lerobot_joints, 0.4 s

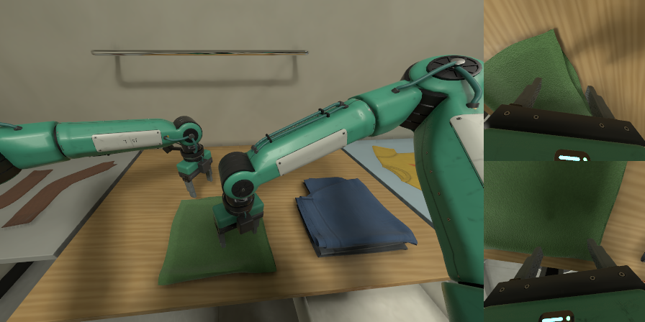R joints 120 20 -110 126 109 -67 78, 385 -25 861, 0 1 -100, 33 -94 -1, 80. L joints 107 30 -104 99 -73 80 -58, 576 90 872, -2 -6 -100, 83 -56 1, 80. Torso joints 461. Base. Head -6 34. Camera 143 -9 1270, 82 -8 -57, -10 -99 0
{"right_j1.pos": 119.9, "right_j2.pos": 20.3, "right_j3.pos": -109.7, "right_j4.pos": 126.0, "right_j5.pos": 109.0, "right_j6.pos": -67.4, "right_j7.pos": 77.8, "right_grip.pos": 73, "left_j1.pos": 107.4, "left_j2.pos": 29.8, "left_j3.pos": -103.8, "left_j4.pos": 99.0, "left_j5.pos": -73.4, "left_j6.pos": 80.3, "left_j7.pos": -57.8, "left_grip.pos": 72, "t1.pos": 461.2, "forward.pos": 0.0, "left.pos": 0.0, "turn_left.pos": 0.0, "pan.pos": -5.8, "tilt.pos": 34.5}

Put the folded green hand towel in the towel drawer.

{"right_j1.pos": 120.6, "right_j2.pos": 13.7, "right_j3.pos": -110.0, "right_j4.pos": 125.4, "right_j5.pos": 109.3, "right_j6.pos": -64.1, "right_j7.pos": 94.6, "right_grip.pos": 73, "left_j1.pos": 104.7, "left_j2.pos": 25.0, "left_j3.pos": -102.1, "left_j4.pos": 99.1, "left_j5.pos": -76.3, "left_j6.pos": 81.8, "left_j7.pos": -87.2, "left_grip.pos": 72, "t1.pos": 460.3, "forward.pos": 0.0, "left.pos": 0.0, "turn_left.pos": 0.0, "pan.pos": -5.7, "tilt.pos": 34.6}
